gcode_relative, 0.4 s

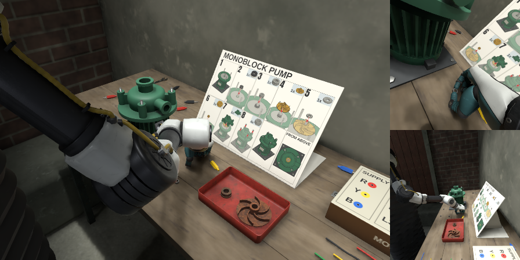R 376 -501 -5, 7 16 -99, 93 -36 1, 2, tips 18 34 106, 18 58 108, 6 43 71, -10 40 63, -21 39 57. Base. Camera -315 -439 592, 82 -9 -57, -12 -99 -1

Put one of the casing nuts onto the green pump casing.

G91 G1 X-0.1 Y-0.2 Z3.1 A0.0 B0.0 C0.0 S0.3
M100 (index) -0.1 -0.9 -0.9
M100 (middle) 0.1 0.1 -3.8
M100 (ring) 0.1 1.0 -3.7
M100 (little) -0.5 0.8 -3.4
